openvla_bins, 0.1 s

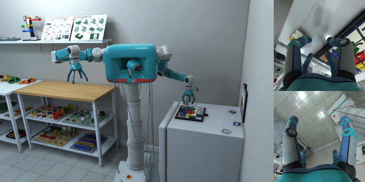R -433 -82 1560, 4 95 31, 99 0 -15, 126, tips 0 -73 123, 72 0 123, 0 72 123, -72 0 123. L 463 102 1925, 4 95 30, 90 10 -43, 57, tips 0 35 123, 35 0 123, 0 -35 123, -34 0 123. Base. Camera 756, -4 -95 -31

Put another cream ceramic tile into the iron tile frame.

128 128 128 128 128 128 255 128 128 128 128 128 128 128 128 128 128 128 128 128 126 134 128 131 129 114 128 128 128 128 128 128 128 128 128 128 128 128 128 128 128
